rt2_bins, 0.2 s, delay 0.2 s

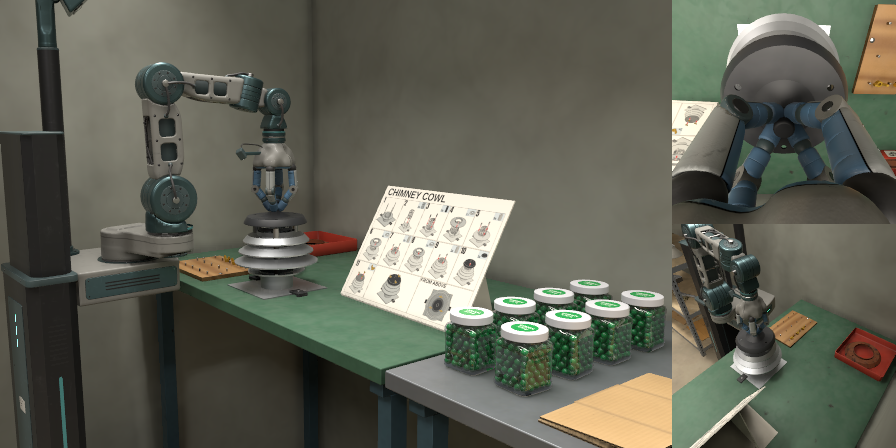R 372 -206 218, 0 0 -100, 72 69 0, 8, tips 0 -13 157, 13 0 157, 0 14 157, -13 0 157. Base. Camera -610 -1707 437, 61 78 -15, 78 -62 -1

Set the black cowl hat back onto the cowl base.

0 128 128 124 128 128 128 255 128 128 128 128 128 128 128 128 128 128 128 128 128 128 128
